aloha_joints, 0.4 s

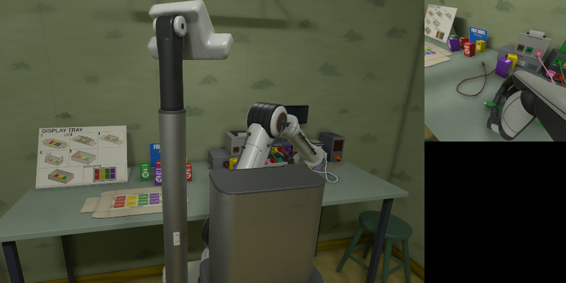R joints 56 22 102 24 85 -108, 467 -290 828, -5 42 -90, 98 21 4, 0, tips 26 52 154, 27 80 156, 9 64 90, -14 60 80, -31 60 73. Torso joints 344. Base. Camera -557 189 1391, 94 -22 -27, -22 -98 1
[0.986, 0.389, 1.773, 0.419, 1.482, -1.889, 0.00, 0.026, 0.052, 0.154, 0.027, 0.080, 0.156, 0.009, 0.064, 0.090, -0.014, 0.060, 0.080, -0.031, 0.060, 0.073, 0.344, 0.000, 0.000, 0.000]

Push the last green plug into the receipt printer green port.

[0.973, 0.314, 1.676, 0.394, 1.514, -1.605, 0.00, 0.027, 0.068, 0.146, 0.030, 0.063, 0.147, 0.009, 0.064, 0.088, -0.014, 0.062, 0.078, -0.031, 0.060, 0.071, 0.344, 0.000, 0.000, 0.000]
